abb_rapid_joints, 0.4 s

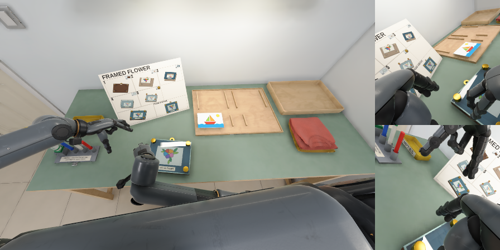R joints 5 3 -71 102 -24 -79 56, 352 142 855, 0 1 -100, 95 31 0, 96, tips 17 -13 122, 29 106 124, 6 107 124, -13 40 67. L joints 18 91 -44 126 99 -30 -4, 438 231 932, -21 -27 -94, -79 61 0, 96, tips 17 13 122, 29 -105 124, 6 -107 124, -13 -41 66. Torso joints 729. Base. Head -9 57. Camera 119 -11 1470, 54 -8 -84, -16 -99 0
T_ROB_R: MoveAbsJ [5.2,3.4,-70.6,102.4,-24.4,-78.8,55.6], vmax, fine, tool0;
T_ROB_R: g_MoveTo 96.0;
T_ROB_R: Set_thumb [16.6,-12.9,121.8];
T_ROB_R: Set_index [29.0,105.6,123.6];
T_ROB_R: Set_middle [5.6,107.0,124.4];
T_ROB_R: Set_ring [-13.1,40.2,66.6];
T_ROB_L: MoveAbsJ [18.3,90.9,-43.9,126.3,99.3,-30.3,-3.9], vmax, fine, tool0;
T_ROB_L: g_MoveTo 96.0;
T_ROB_L: Set_thumb [17.1,13.4,121.7];
T_ROB_L: Set_index [28.9,-104.8,123.9];
T_ROB_L: Set_middle [5.6,-107.1,124.5];
T_ROB_L: Set_ring [-13.1,-40.5,66.4];
Set_torso [728.7];
Set_base [0.0,0.0,0.0];
Set_head [-8.9,57.1];

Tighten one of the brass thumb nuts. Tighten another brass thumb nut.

T_ROB_R: MoveAbsJ [9.1,14.0,-70.1,111.3,-9.5,-70.8,39.4], vmax, fine, tool0;
T_ROB_R: g_MoveTo 73.6;
T_ROB_R: Set_thumb [16.6,4.8,123.5];
T_ROB_R: Set_index [27.8,92.5,124.5];
T_ROB_R: Set_middle [5.6,93.5,124.3];
T_ROB_R: Set_ring [-13.3,40.3,65.9];
T_ROB_L: MoveAbsJ [15.6,92.0,-47.6,131.2,78.8,-24.4,14.5], vmax, fine, tool0;
T_ROB_L: g_MoveTo 78.7;
T_ROB_L: Set_thumb [17.1,-0.8,123.4];
T_ROB_L: Set_index [27.6,-92.0,124.8];
T_ROB_L: Set_middle [5.6,-94.1,124.5];
T_ROB_L: Set_ring [-13.2,-40.5,66.3];
Set_base [0.1,0.0,0.0];
